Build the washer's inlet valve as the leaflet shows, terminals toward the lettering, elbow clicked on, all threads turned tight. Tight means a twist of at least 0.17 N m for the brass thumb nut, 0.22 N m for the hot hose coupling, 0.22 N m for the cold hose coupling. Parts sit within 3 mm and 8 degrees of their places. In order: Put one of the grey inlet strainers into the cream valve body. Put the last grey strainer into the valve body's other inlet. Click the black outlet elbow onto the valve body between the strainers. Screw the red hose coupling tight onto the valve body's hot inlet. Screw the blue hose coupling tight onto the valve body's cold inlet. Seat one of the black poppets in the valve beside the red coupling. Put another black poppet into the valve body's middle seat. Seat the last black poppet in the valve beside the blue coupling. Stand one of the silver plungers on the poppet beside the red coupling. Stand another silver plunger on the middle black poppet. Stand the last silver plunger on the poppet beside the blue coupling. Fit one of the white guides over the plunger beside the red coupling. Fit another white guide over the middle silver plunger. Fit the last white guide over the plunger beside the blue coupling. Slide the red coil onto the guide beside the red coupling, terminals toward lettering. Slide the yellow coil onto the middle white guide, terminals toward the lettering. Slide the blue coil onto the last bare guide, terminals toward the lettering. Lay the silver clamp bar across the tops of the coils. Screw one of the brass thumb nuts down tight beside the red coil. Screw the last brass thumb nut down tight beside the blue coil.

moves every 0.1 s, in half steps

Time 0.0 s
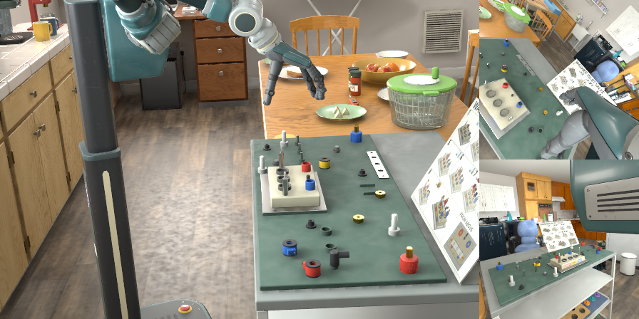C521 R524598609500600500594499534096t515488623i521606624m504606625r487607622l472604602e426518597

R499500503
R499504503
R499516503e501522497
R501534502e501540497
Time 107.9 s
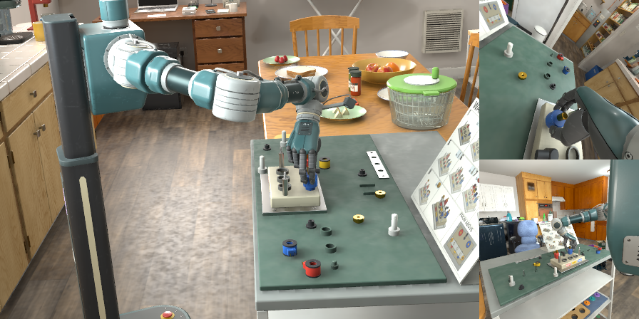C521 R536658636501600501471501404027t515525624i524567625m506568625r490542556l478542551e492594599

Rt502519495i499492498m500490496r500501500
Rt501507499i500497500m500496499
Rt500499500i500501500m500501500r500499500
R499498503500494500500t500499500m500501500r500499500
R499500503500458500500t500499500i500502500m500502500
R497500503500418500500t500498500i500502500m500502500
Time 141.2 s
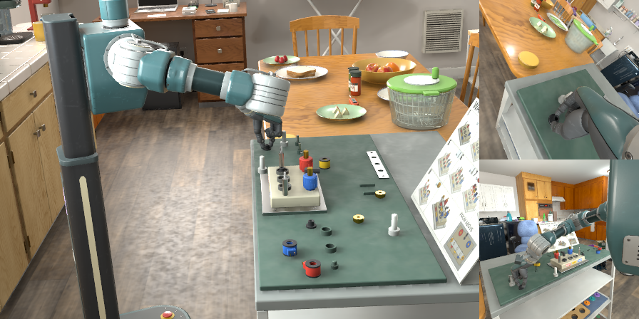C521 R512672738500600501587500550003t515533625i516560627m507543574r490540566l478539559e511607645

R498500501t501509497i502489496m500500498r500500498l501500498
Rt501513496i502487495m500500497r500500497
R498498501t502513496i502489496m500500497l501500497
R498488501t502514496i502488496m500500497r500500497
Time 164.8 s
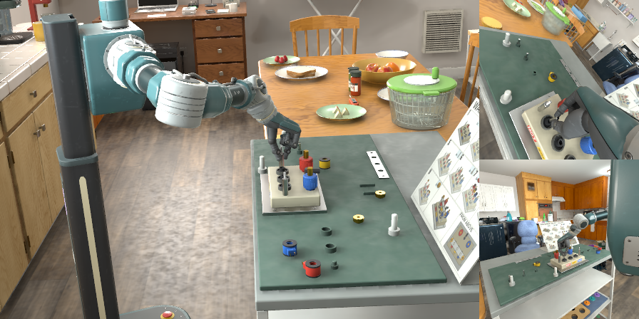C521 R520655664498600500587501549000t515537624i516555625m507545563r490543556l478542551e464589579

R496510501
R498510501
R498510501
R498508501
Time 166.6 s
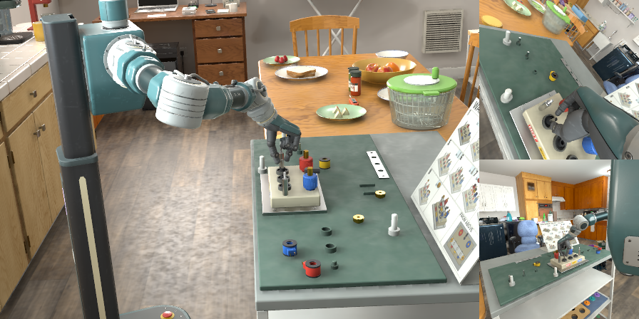C521 R521655664499600500587501549007t515531624i515562625m507544566r490541559l478541553e465589579

R500440511m499500505l501498504
R507450536m499501504
R514470563m500500502r500500502l501499503e565498532
R521488588m500500502r500500502e592498554
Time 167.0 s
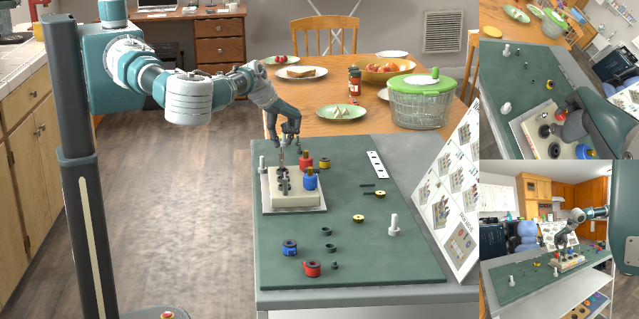C521 R522645671498600500587501549010t515529624i515564626m506544571r490541564l479539557e471588582

R527494603499500498500m500500502r500500502l500500502e602498569
R528498611m500500502
R528498611l500500502
R525502610
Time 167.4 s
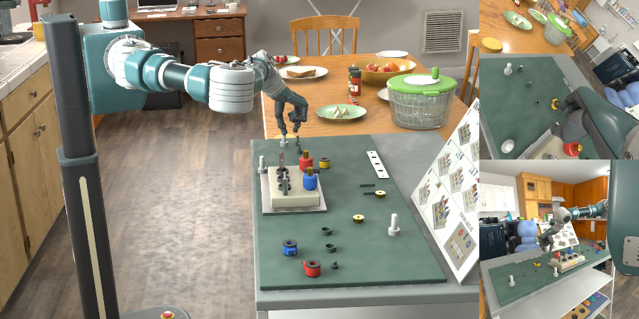C521 R528645693499600500587501550010t515529624i515564626m506544573r490541566l478539559e492589599

R526508608501500497500m500500501
R525524604e561514597
R523540600501500497500e550520590
R521556586e537532584
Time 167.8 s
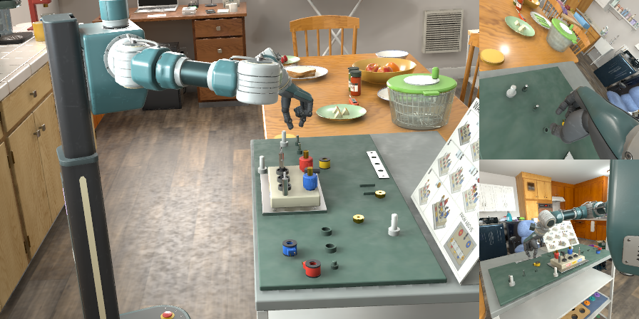C521 R534650715499600500587501550010t515529624i515564626m506544574r490541566l478539560e506591620

R516562569e525536568
R508550540e512526540
R502532516
R499514504
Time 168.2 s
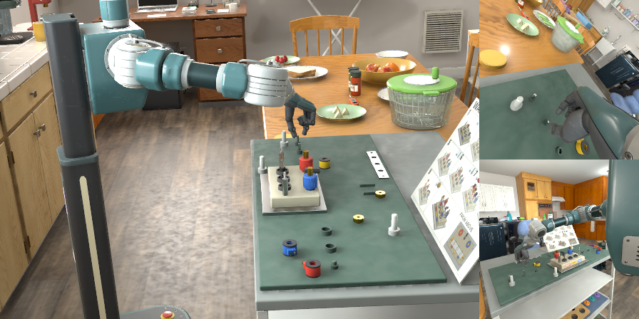C521 R537660725500600500587500550010t515529624i515564626m506544574r490541566l478539560e509597630

hold
hold
hold
hold
R496508499
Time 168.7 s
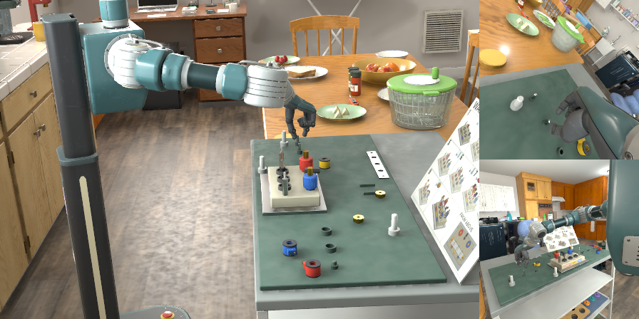C521 R537661725500600500587500549010t515529624i515564626m506544574r490541566l478539560e509597630

R494518500
R494524502
R496524501
R498522501
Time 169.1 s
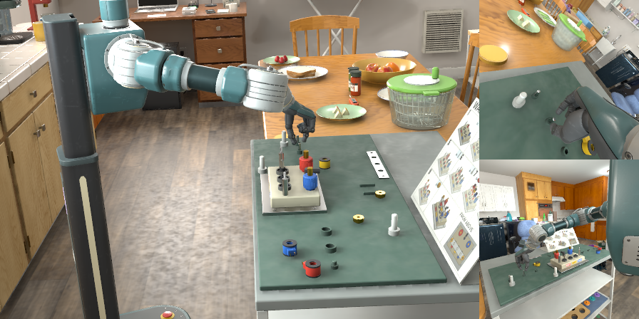C521 R537666725500600500587500549010t515529624i515564626m506544574r490541566l478539560e509600631

R498520501
R499516503
R499510503
R496504501
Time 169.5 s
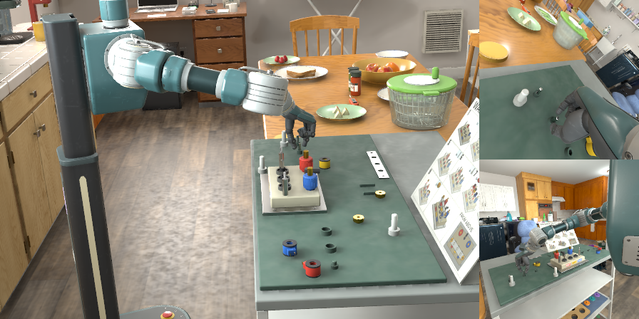C521 R537669725500600500587500549010t515529624i515564626m506544574r490541566l478539560e509602631

hold
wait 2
Rt500505500i501494500
hold
Rt500505500i501494500
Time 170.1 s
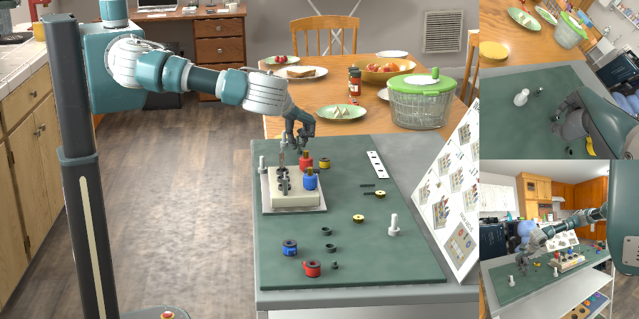C521 R537669725500600500587500549004t515533625i516560626m506544574r490541566l478539560e509602631

Rt500505500i500494500
Rt500505500i500494500
Rt500505500i501494500
Rt500503499i501496499
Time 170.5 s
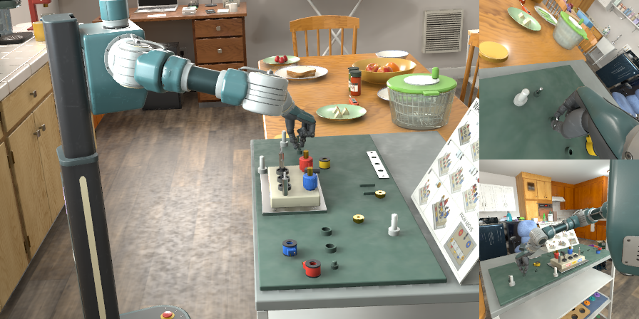C521 R537669725500600500587500549000t515536625i516556627m506544574r490541566l478539560e509602631

R498500501t500507497i501492496m500500498r500500499l500500498
Rt501509497i502490496m500500497r500500497l501500497
Rt501509497m500500497
R496492501t501510497m500500497r500500497l501501497
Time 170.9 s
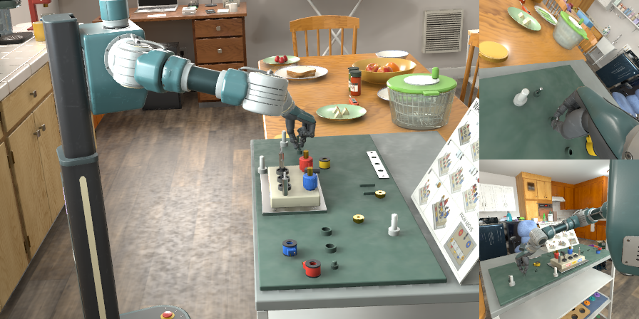C521 R537669725500600500587500549000t515537624i517555626m506544572r490541563l479539557e509602631

R496482501t501508498m500500497r500500497
R498462501t501505499i499494498m500500497l500500498
R497442499m500500497r500501498l500501498e503466490
R495424485t502505499e499456479
